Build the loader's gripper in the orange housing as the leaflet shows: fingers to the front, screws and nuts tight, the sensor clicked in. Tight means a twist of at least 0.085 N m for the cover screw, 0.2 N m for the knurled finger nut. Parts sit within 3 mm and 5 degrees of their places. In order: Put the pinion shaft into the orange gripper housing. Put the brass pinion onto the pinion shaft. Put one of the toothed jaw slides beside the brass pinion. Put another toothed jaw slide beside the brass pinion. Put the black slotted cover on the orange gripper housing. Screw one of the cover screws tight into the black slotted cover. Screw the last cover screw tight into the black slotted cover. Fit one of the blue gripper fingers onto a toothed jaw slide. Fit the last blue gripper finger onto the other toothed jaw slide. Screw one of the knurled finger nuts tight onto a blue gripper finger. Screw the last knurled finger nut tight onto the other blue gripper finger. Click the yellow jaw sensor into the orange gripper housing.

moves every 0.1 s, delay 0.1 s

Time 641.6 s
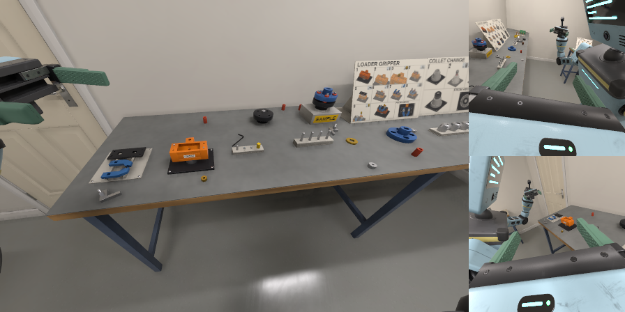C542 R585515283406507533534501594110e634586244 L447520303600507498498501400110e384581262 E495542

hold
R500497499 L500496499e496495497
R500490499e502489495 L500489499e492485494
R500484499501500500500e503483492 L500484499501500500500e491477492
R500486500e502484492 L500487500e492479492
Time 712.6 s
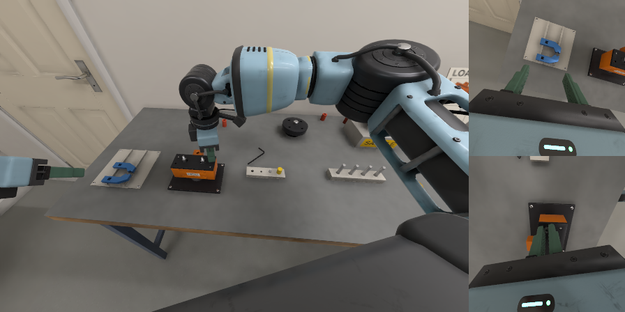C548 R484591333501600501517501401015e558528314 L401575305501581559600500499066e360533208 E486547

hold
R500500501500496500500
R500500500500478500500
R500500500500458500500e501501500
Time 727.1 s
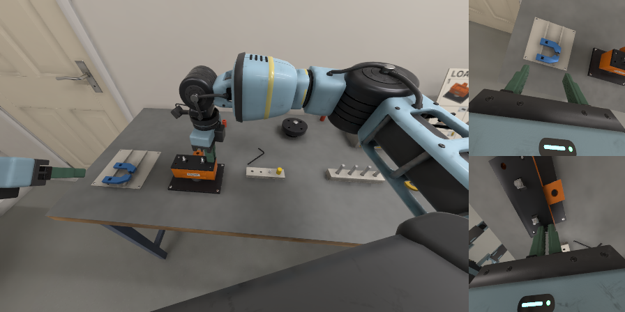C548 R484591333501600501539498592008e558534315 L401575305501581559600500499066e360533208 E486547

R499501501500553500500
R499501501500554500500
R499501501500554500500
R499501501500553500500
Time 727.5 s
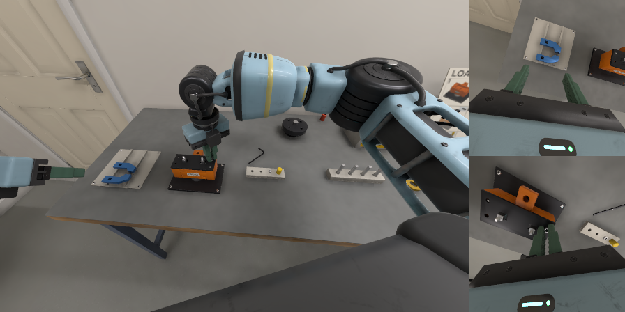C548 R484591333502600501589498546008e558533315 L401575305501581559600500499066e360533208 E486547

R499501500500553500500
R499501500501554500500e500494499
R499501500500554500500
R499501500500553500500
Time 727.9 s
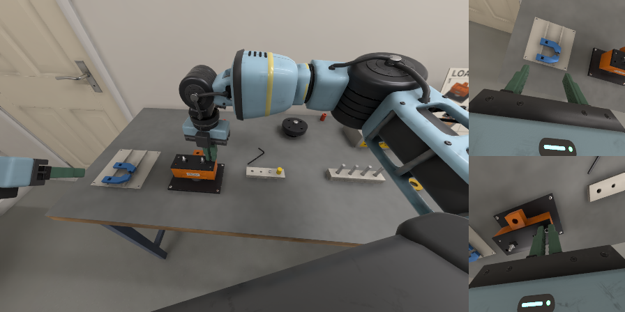C548 R484591333501600501595499469008e558531315 L401575305501581559600500499066e360533208 E486547

R499501500500553500500
R499501500500553500500
R499501500500550500500e498494499
R499501500500532500500
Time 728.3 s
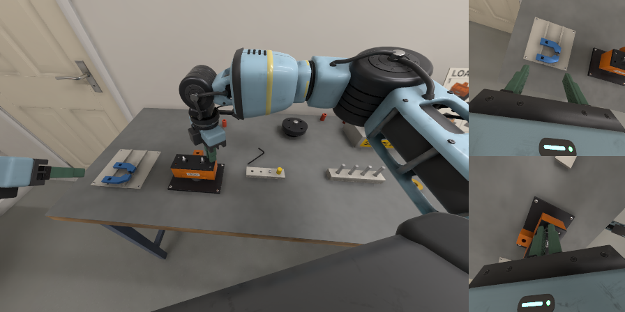C548 R484591333501600501538501408008e558529314 L401575305501581559600500499066e360533208 E486547

hold
hold
hold
R499501500500500500510
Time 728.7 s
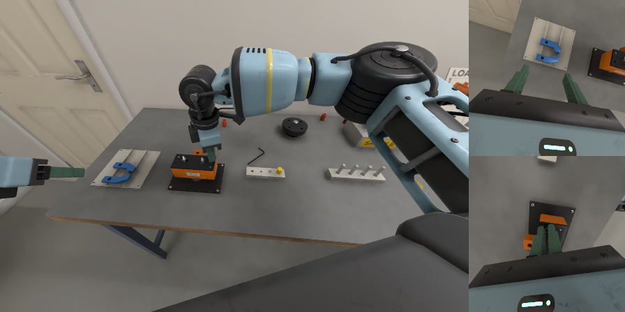C548 R484591333501600501528501404008e558528314 L401575305501581559600500499066e360533208 E486547

R499501500500500500506
hold
hold
R501500500500488500500
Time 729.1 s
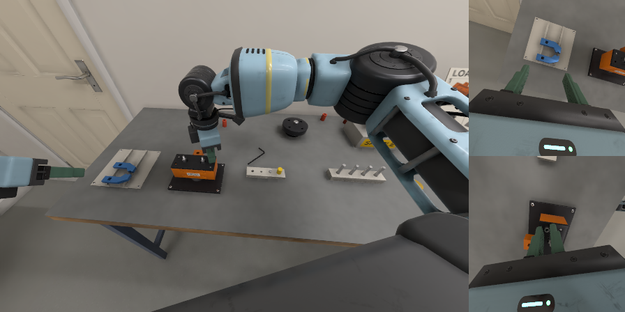C548 R484591333501600501528501404014e558528314 L401575305501581559600500499066e360533208 E486547

R500500500500467500500
R500500500500452500500
R500500500500447500500
R500500500500446500500e501501500
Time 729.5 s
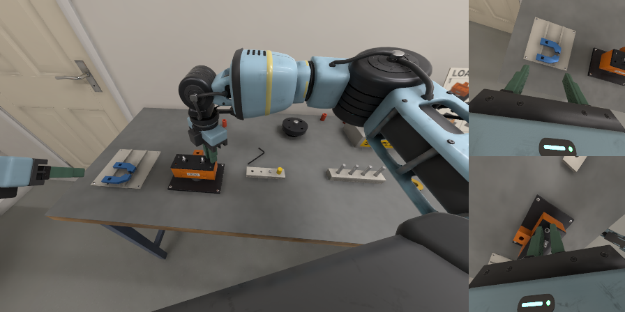C548 R484591333501600501578500437014e558530314 L401575305501581559600500499066e360533208 E486547

R500500500500446500500
R500500500500447501500
R500501500500447500500
R500500501500447500500
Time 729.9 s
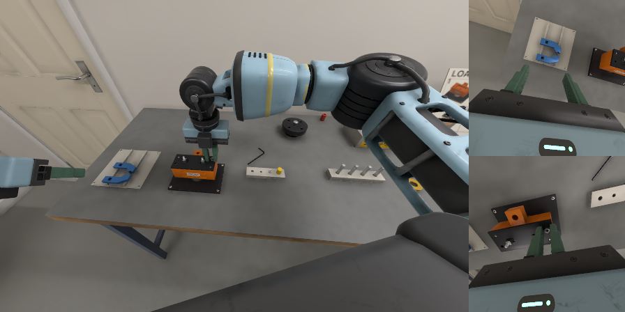C548 R484591333501600501599499511014e558532315 L401576305501581559600500499066e360533208 E486547

R500500500500446500500
R500500500500446500500
R500499500500447500500
R500500500500447500500e500501500
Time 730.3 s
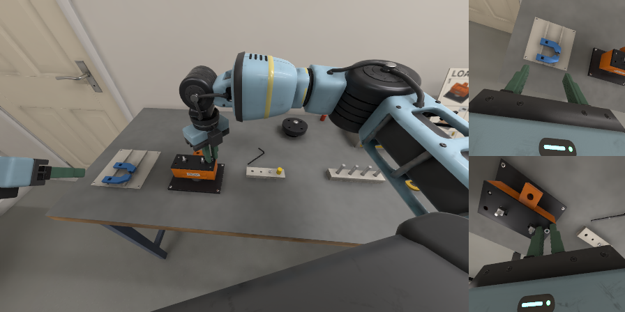C548 R484591333502600501562498579014e558534315 L401576305501581559600500499066e360533208 E486547

R500500500500447501500
R500500500500458501500
R500501500500479500500
R500500500
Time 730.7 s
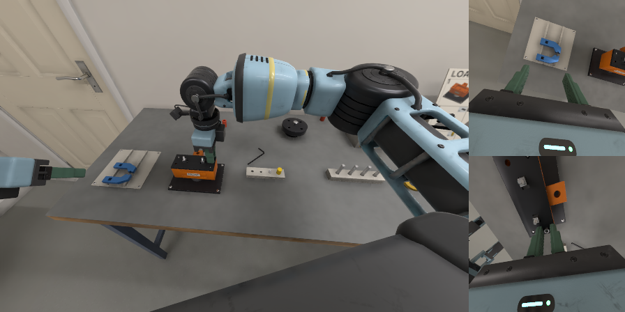C548 R484592333501600501509499600014e559535315 L401576305501581559600500499066e360533208 E486547

hold
hold
R500500500500478500500
R500500500500456500500
R500500500500448500500
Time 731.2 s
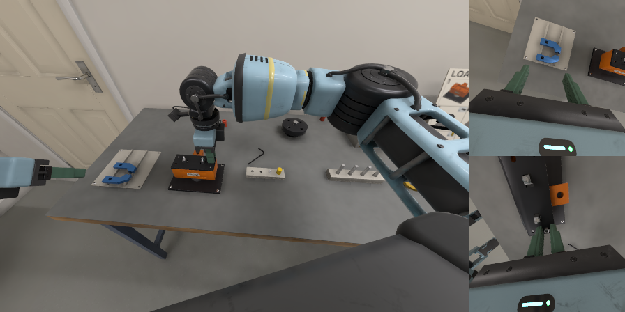C548 R484592333501600501496499600014e559536315 L401576305501581559600500499066e360533208 E486547

R500500500500447500500
R500500500500446500500e500500500
R500500500500446500500
R500500500500447500500
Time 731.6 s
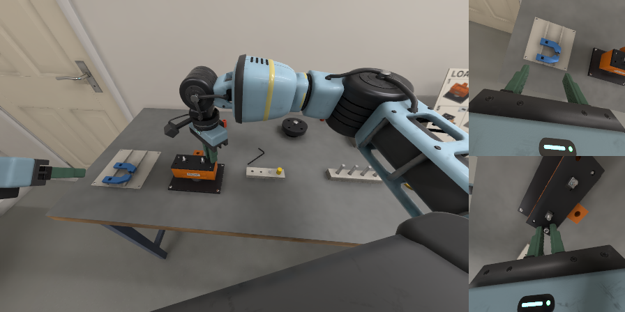C548 R484592333501600501420500561014e559537315 L401576305501581559600500499066e360533208 E486547

R500500500500447500500
R500500500500447500500
R500500500500447500500
R500500500500447500500
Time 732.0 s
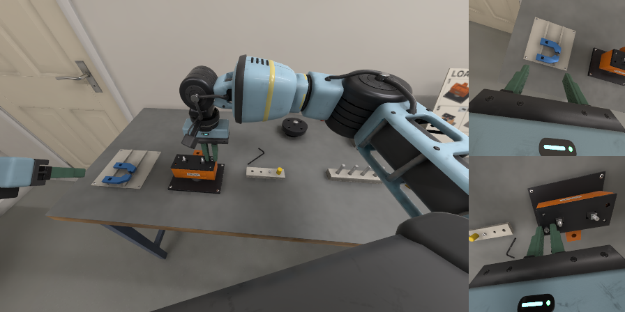C548 R484592333501600501400501496014e559538315 L401576305501581559600500499066e360533208 E486547

R500500500500446500500e500500500
R500500500500446500500
R500500500500450500500
R500500500500469500500
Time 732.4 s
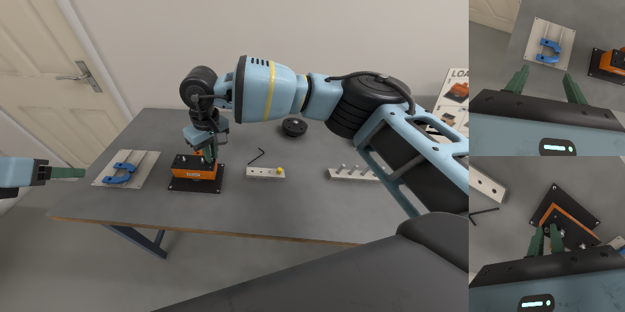C548 R484591333501600501432502426014e559538316 L401576305501581559600500499066e360533208 E486547

R500500500500489500500
R500500500500498500500
hold
hold
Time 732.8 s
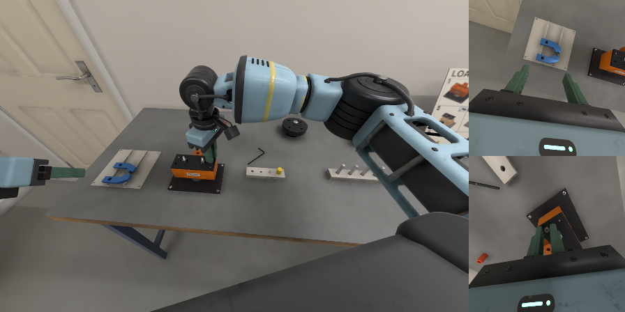C548 R484591333501600501456502410014e559539316 L401576305501581559600500499066e360533208 E486547

R500500500500500500486
hold
hold
hold
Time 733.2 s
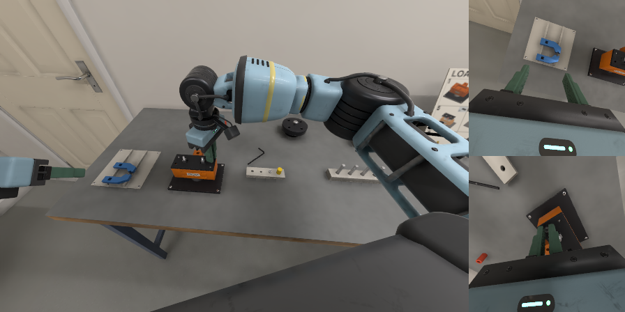C548 R484591333501600501456501410009e559539316 L401576305501581559600500499066e360533208 E486547

R500500500500504500500
R500500500500522500500
R500500500500542500500
R500500500500552500500e499496500
R500500500500553500500
